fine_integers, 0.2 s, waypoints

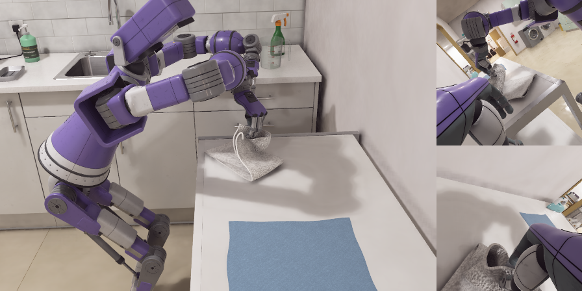R 491 -124 113, -6 -2 -100, 61 -79 -2, 2, tips 15 31 124, 17 49 125, 3 48 126, -13 47 121. L 490 220 113, -4 -26 -97, 13 96 -26, 45, tips 15 -17 124, 21 -77 125, 4 -77 125, -12 -77 121. Camera 376 -1399 712, 0 89 -45, 100 -2 -3
49093,-12379,11281,29704,10145,-1016,229,1450,3085,12444,1713,4877,12483,349,4751,12563,-1285,4689,12134,48975,22001,11331,-2169,-30857,4068,4532,1528,-1658,12432,2129,-7685,12499,406,-7695,12515,-1238,-7743,12133

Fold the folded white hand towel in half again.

46690,-9406,9783,29469,10198,-1286,0,1771,5322,11682,1924,3662,11974,460,4014,12219,-1276,4650,12116,48970,22030,11319,-2163,-30859,4077,4539,1536,-1667,12434,2133,-7690,12497,410,-7728,12495,-1235,-7748,12129
